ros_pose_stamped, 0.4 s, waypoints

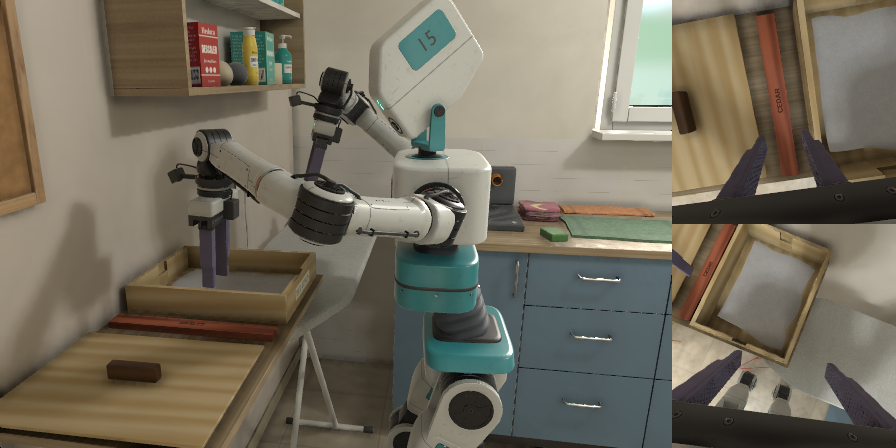R 357 -15 1195, 26 6 -96, 21 -98 0, 128. L 482 309 1075, 6 -1 -100, -4 -100 0, 54. Base. Camera 91 1244 1450, 15 -95 -27, -99 -15 -1
right_pose: {position: {x: 0.3569, y: -0.0148, z: 1.1948}, orientation: {x: -0.985, y: -0.106, z: -0.132, w: 0.015}}
right_gripper: {position: 0.1279}
left_pose: {position: {x: 0.4819, y: 0.3091, z: 1.0754}, orientation: {x: 0.999, y: -0.019, z: 0.028, w: 0.002}}
left_gripper: {position: 0.0537}
base: {forward: 0.0000, left: 0.0000, turn_left: 0.000}

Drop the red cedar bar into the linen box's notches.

right_pose: {position: {x: 0.3573, y: -0.0151, z: 1.1943}, orientation: {x: -0.986, y: -0.105, z: -0.131, w: 0.013}}
left_pose: {position: {x: 0.5341, y: 0.3110, z: 1.0096}, orientation: {x: 1.000, y: -0.014, z: 0.026, w: 0.000}}
